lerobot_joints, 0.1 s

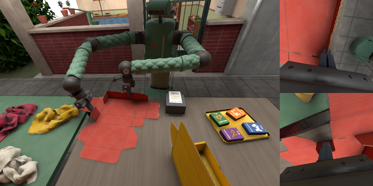R joints 101 32 -109 56 122 -78 -74, 1018 -287 57, -2 30 -95, -100 -6 0, 0. L joints 92 15 -89 84 91 -91 -18, 824 -105 59, 1 -1 -100, -100 -6 -1, 3. Torso joints 460. Base. Camera 1466 175 635, -74 -23 -63, -25 97 -6
{"right_j1.pos": 100.6, "right_j2.pos": 32.1, "right_j3.pos": -109.3, "right_j4.pos": 56.4, "right_j5.pos": 121.7, "right_j6.pos": -78.4, "right_j7.pos": -74.3, "right_grip.pos": 0, "left_j1.pos": 92.1, "left_j2.pos": 15.3, "left_j3.pos": -88.5, "left_j4.pos": 84.0, "left_j5.pos": 91.1, "left_j6.pos": -91.5, "left_j7.pos": -17.8, "left_grip.pos": 2, "t1.pos": 459.7, "forward.pos": 0.0, "left.pos": 0.0, "turn_left.pos": 0.0}

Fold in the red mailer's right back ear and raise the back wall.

{"right_j1.pos": 102.9, "right_j2.pos": 29.0, "right_j3.pos": -112.6, "right_j4.pos": 58.4, "right_j5.pos": 116.5, "right_j6.pos": -79.1, "right_j7.pos": -68.9, "right_grip.pos": 0, "left_j1.pos": 92.1, "left_j2.pos": 15.1, "left_j3.pos": -88.6, "left_j4.pos": 83.8, "left_j5.pos": 91.3, "left_j6.pos": -91.9, "left_j7.pos": -18.0, "left_grip.pos": 0, "t1.pos": 459.1, "forward.pos": 0.0, "left.pos": 0.0, "turn_left.pos": 0.0}
